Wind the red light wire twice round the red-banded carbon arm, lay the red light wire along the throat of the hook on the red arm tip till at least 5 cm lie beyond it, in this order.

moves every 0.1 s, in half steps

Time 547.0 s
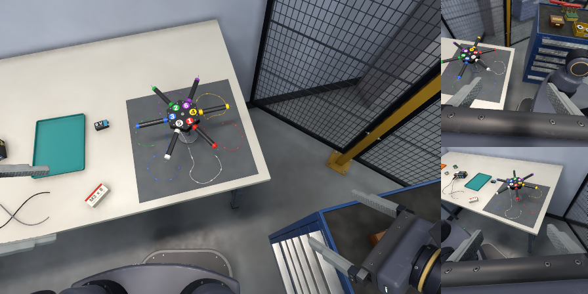C567 R549618265444560557573504568110e529590176 L429613271573563526533501406110e356599187

hold
R499502504
R496508513500502498493
R492518525498504498500
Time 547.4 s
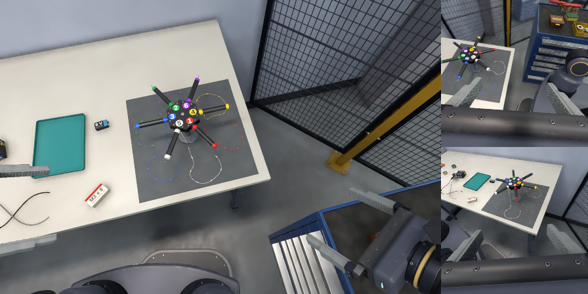C567 R549619267445561557574504567105e529590176 L429613270573563526533501406110e356599187

R490526540495504497484
R484538557493506495500
R480550572493510493491
R477556580493512493500
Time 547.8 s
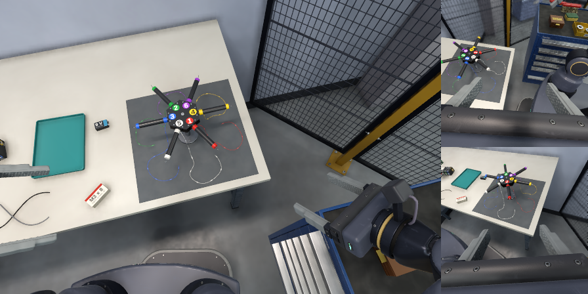C567 R545628281450566557578504563085e529587182 L429613271573563526533501406110e356599187

R476558584491512493491
R476560586491510491500
R476562588491510491490
R476560588493512493500
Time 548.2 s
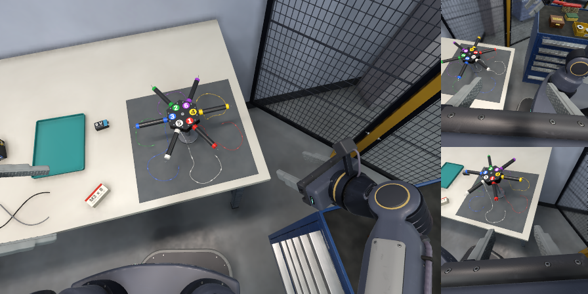C567 R540641299458572555582504557066e532583195 L429613271573563526533501406110e356599187

R474562589493512493491
R475562589493512491500
R476558586493512491491
R476558586491512491500
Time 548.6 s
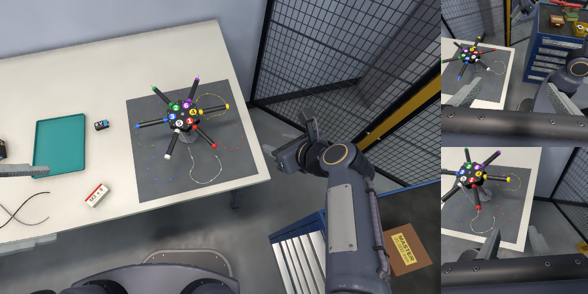C567 R534655318467578554587502549048e535582213 L429613271573563526533501406110e356599187

R478560584491512491492
R475564580489510492500
R476566574486508490493
R475570564482506488500
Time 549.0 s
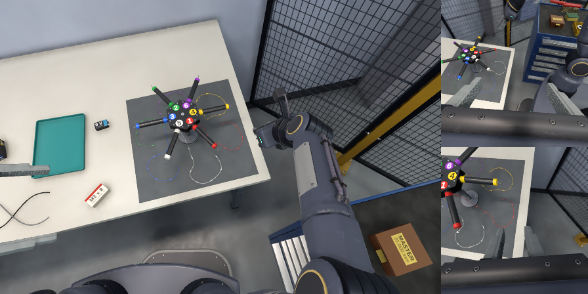C567 R529669335476585547590501544033e535584235 L429613271573563526533501406110e356599187

R474576556478506485494
R476578546474504486500
R475578538470502486496
R478578531470500486500
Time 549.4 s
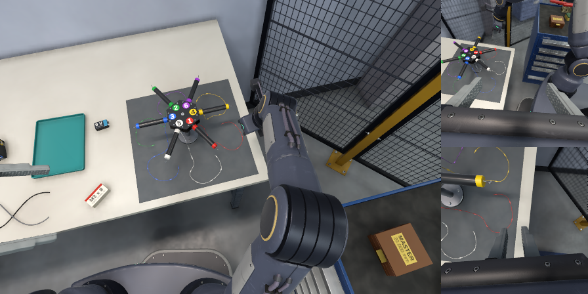C567 R524684344485594531591501541023e527591258 L429613271573563526533501406110e356599187

R480574529472500486500
R483568525474500486500
R485560520476500487500
R488548514482500490500
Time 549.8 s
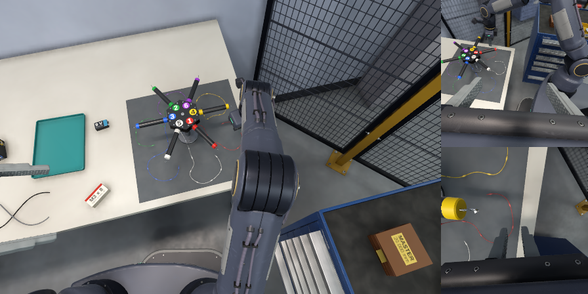C567 R520701351496600509591500542023e518602276 L429613271573563526533501406110e356599187

R491538509485500494497
R495526507489500496500
R497518505493500497500
R498508500
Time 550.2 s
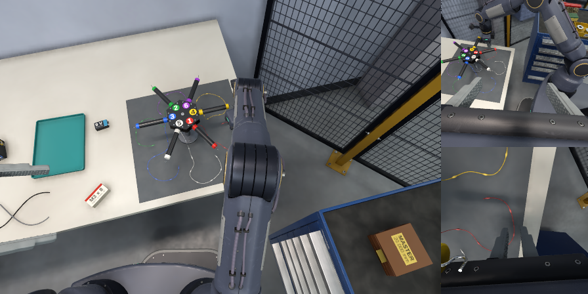C567 R519706352499600502591500542020e514609283 L429613271573563526533501406110e356599187

hold
R500498498500500500500
hold
hold
hold
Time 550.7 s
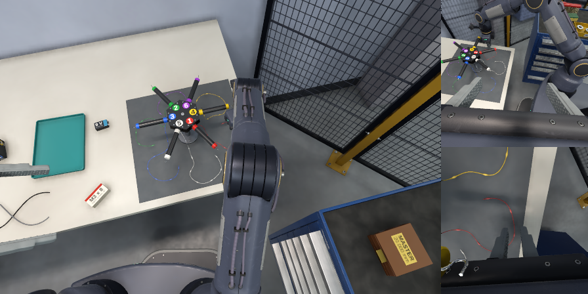C567 R519706352499600502591500542020e514609283 L429613271573563526533500406110e356599187

hold
hold
R502498498
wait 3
R500504498
R500512500500500500497
R500520502
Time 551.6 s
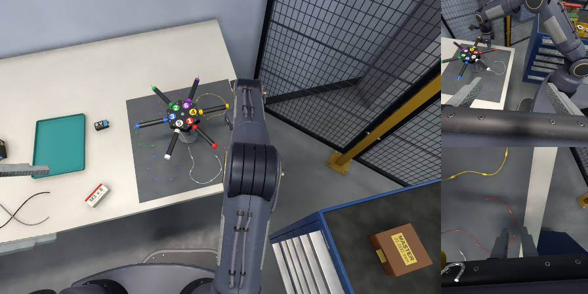C567 R519708352499600502591500542020e514610284 L429613271573563526533500406110e356599187

R498524502
R500518500
R500508498
R500504498
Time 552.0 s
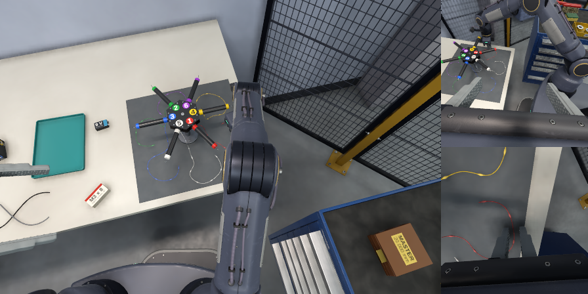C567 R519712353499600501591500542017e514612285 L429613271573563526533500406110e356599187

hold
R500500498500500500497
hold
R500500498500500500497
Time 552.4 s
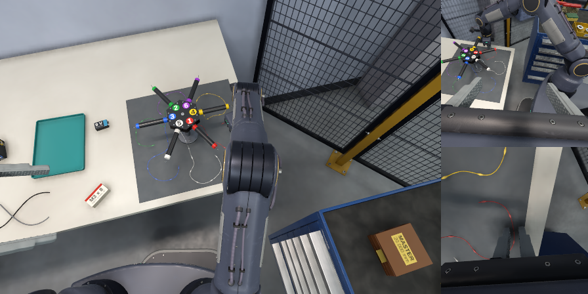C567 R519712353499600501591500542014e514612285 L429613271573563526533500406110e356599187

hold
R500500498500500500497
hold
R502500500500500500497
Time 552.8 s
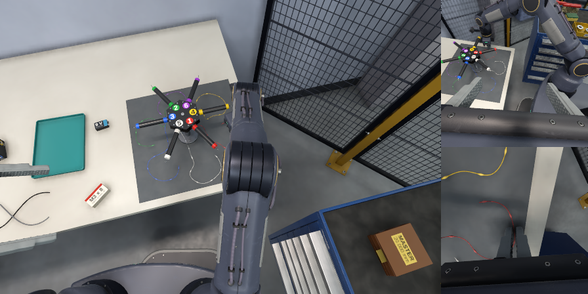C567 R518712353500600501591500542006e514612285 L429613271573563526533500406110e356599187

hold
hold
R502496498502500502500
R503490495504500501500
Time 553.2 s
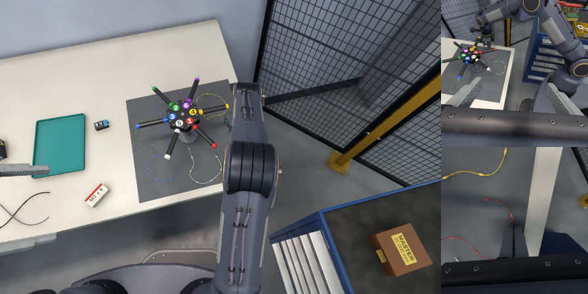C567 R518712353499600501591500542001e514612285 L429613271573563526533500406110e356599187

R505480491508500503500
R508472487513500506500
R512468482522500511500
R515468478526500512500
